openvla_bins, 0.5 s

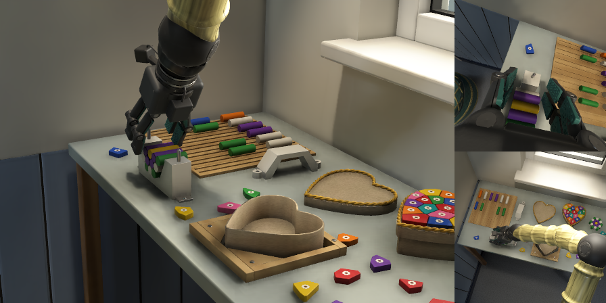R -119 -30 1253, -28 58 76, 88 -17 45, 60. Camera 1295, 1 -94 -35

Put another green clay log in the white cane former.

133 111 124 128 128 128 131
